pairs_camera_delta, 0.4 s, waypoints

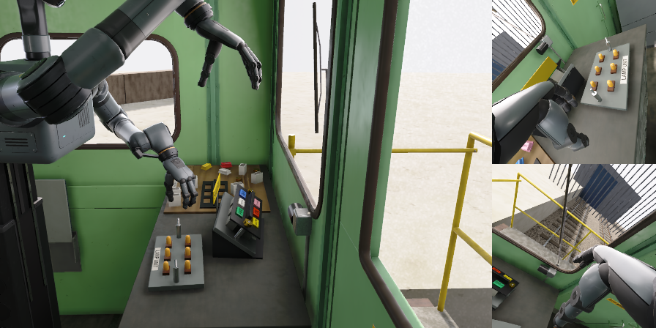R -38 -183 938, -1 95 31, 100 3 -5, 96, tips 17 -13 122, 29 106 123, 6 107 125, -18 107 121. L -212 117 1346, -1 95 32, -79 -20 57, 57, tips 17 -8 124, 27 -82 125, 6 -82 125, -13 -40 67. Base. Camera 639, 1 -95 -31

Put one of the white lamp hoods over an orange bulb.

R: position x=+0 y=+0 z=-1 | L: position x=-10 y=-17 z=+88 rotation rx=-0.5 ry=+17.1 rz=+6.0 grip=-14 thumb thumb_x=+0 thumb_y=-8 thumb_z=+0 index index_x=+0 index_y=+9 index_z=+0 middle middle_x=+0 middle_y=+8 middle_z=+0 ring ring_x=+0 ring_y=+0 ring_z=-2 | base forward=+0 left=+0 turn_left=+0.0
